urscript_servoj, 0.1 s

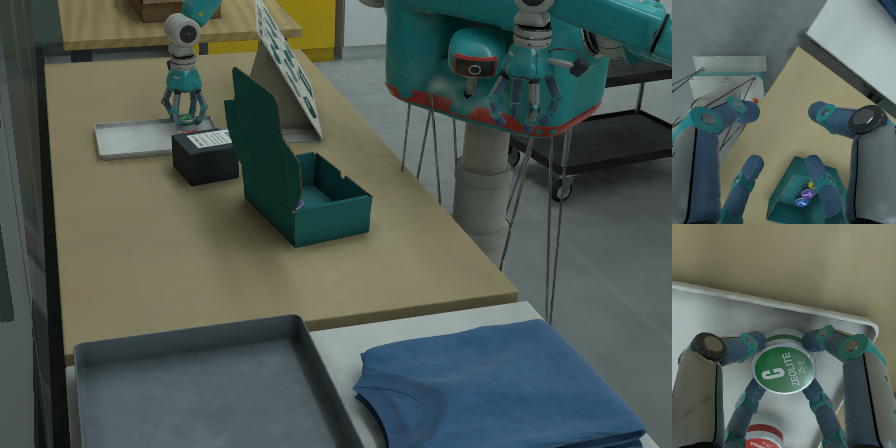R joints 70 104 -121 88 -62 40 49, 259 -675 828, 2 0 -100, -37 93 -1, 44, tips 0 -28 123, 28 0 123, 0 29 123, -29 0 123. L joints 75 71 -46 125 -74 104 118, 355 260 1091, 2 1 -100, 71 70 1, 56, tips 0 35 123, 35 0 123, 0 -35 123, -35 0 123. Torso joints 458. Base. Camera 1691 944 1629, -70 -56 -45, -63 77 2
servoj([1.2187, 1.8193, -2.1120, 1.5390, -1.0868, 0.6898, 0.8486]) # right
rq_move(166) # right
set_thumb([0.000, -0.028, 0.123]) # right
set_index([0.028, 0.000, 0.123]) # right
set_middle([0.000, 0.029, 0.123]) # right
set_ring([-0.029, 0.000, 0.123]) # right
servoj([1.3165, 1.2428, -0.8107, 2.1879, -1.2995, 1.8140, 2.0557]) # left
rq_move(142) # left
set_thumb([0.000, 0.035, 0.123]) # left
set_index([0.035, 0.000, 0.123]) # left
set_middle([0.000, -0.035, 0.123]) # left
set_ring([-0.035, 0.000, 0.123]) # left
set_torso([0.458])
set_base([0.000, 0.000, 0.0000])

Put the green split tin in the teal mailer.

servoj([1.2685, 1.8868, -2.0809, 1.5853, -1.1482, 0.7667, 0.8850]) # right
rq_move(195) # right
set_thumb([0.000, -0.015, 0.118]) # right
set_index([0.008, 0.000, 0.115]) # right
set_middle([0.000, 0.009, 0.115]) # right
set_ring([-0.009, 0.000, 0.115]) # right
servoj([1.3147, 1.2469, -0.8086, 2.1914, -1.2982, 1.8124, 2.0552]) # left
set_thumb([0.000, 0.035, 0.124]) # left
set_ring([-0.034, 0.000, 0.123]) # left
set_base([0.000, 0.000, 0.0002])
